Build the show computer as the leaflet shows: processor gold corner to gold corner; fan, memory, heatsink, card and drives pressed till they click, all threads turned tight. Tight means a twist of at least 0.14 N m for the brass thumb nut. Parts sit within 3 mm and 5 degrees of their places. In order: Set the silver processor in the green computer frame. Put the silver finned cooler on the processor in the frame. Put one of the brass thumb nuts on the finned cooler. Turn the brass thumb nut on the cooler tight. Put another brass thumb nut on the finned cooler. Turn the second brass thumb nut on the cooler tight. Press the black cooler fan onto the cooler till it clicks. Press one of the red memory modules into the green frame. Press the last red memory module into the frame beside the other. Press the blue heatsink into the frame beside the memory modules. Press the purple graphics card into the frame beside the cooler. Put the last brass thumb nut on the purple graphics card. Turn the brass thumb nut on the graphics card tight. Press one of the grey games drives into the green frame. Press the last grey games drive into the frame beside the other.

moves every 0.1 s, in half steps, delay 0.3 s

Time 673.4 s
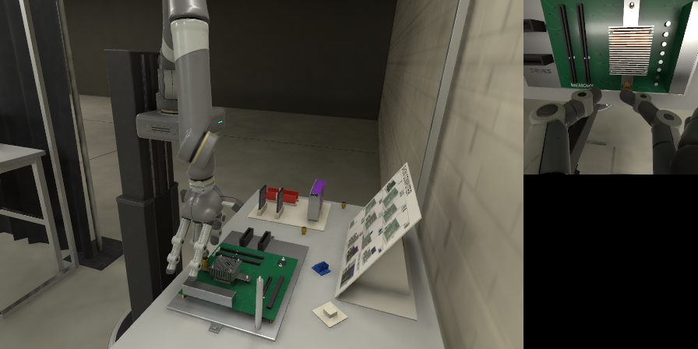C520 R469619433504599513473513405026t500474676i530625657m500523678r470624657e455457455

R484500488499392502500
R488500486500392500500
R488500483499392502500e496498499
R490500480499392502500e499498502
R499500479499392502500e502498504
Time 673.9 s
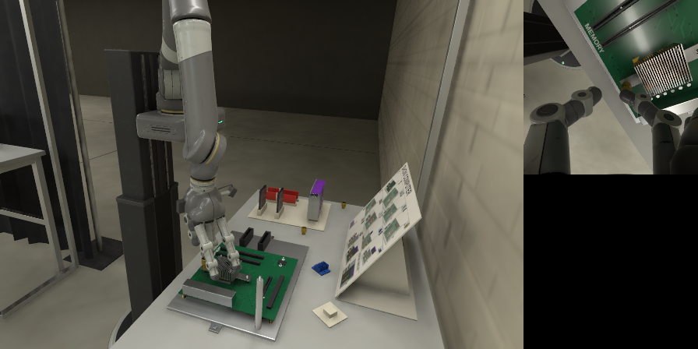C520 R463619432491599510570513429026t500474676i530625657m500523678r470624657e455457455

R503498480499392502500e502496504
R506498482499392502500
R511500483500392500500
R515500484500394500500
R515500487498394499500
